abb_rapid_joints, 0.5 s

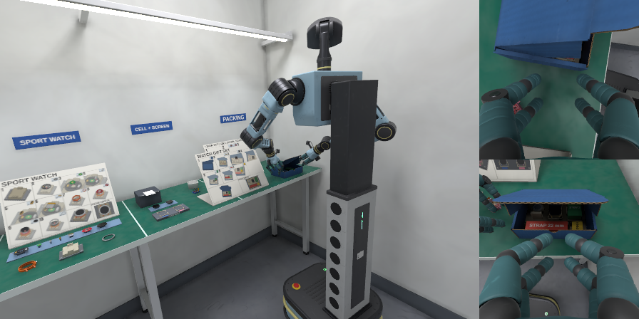R joints -38 19 -15 123 -15 -34 117, 375 -183 111, 76 11 -64, 14 -99 0, 14, tips 19 -15 131, 19 15 131, -19 15 131, -19 -15 132. L joints 40 17 -73 74 54 -54 67, 463 -20 60, 12 -39 -91, -96 -28 0, 44, tips 19 30 131, 19 -30 131, -19 -30 131, -19 30 131. Torso joints 862. Base. Camera -707 881 506, 86 -46 -23, -49 -87 -8
T_ROB_R: MoveAbsJ [-37.6,19.1,-15.1,122.5,-15.3,-33.7,117.0], vmax, fine, tool0;
T_ROB_R: g_MoveTo 14.4;
T_ROB_R: Set_thumb [18.9,-15.4,130.7];
T_ROB_R: Set_index [18.6,15.2,130.6];
T_ROB_R: Set_middle [-18.6,14.9,131.4];
T_ROB_R: Set_ring [-18.6,-15.5,131.6];
T_ROB_L: MoveAbsJ [40.5,17.3,-73.1,73.8,54.0,-54.1,67.1], vmax, fine, tool0;
T_ROB_L: g_MoveTo 43.7;
T_ROB_L: Set_thumb [18.8,29.6,131.3];
T_ROB_L: Set_index [18.6,-30.3,131.5];
T_ROB_L: Set_middle [-18.6,-30.2,131.0];
T_ROB_L: Set_ring [-18.6,30.2,131.2];
Set_torso [862.5];
Set_base [0.0,0.0,0.0];

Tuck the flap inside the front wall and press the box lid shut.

T_ROB_R: MoveAbsJ [-30.4,19.6,-17.7,134.2,-9.0,-56.8,112.9], vmax, fine, tool0;
T_ROB_R: g_MoveTo 13.9;
T_ROB_R: Set_index [18.6,16.0,130.9];
T_ROB_R: Set_middle [-18.6,15.0,130.6];
T_ROB_R: Set_ring [-18.6,-15.3,131.7];
T_ROB_L: MoveAbsJ [35.6,19.6,-69.0,71.5,64.2,-41.2,52.6], vmax, fine, tool0;
T_ROB_L: g_MoveTo 42.9;
T_ROB_L: Set_thumb [18.9,29.7,131.3];
T_ROB_L: Set_index [18.6,-30.6,131.7];
T_ROB_L: Set_middle [-18.6,-29.3,131.7];
T_ROB_L: Set_ring [-18.6,30.5,130.8];
Set_base [0.0,-0.2,0.0];
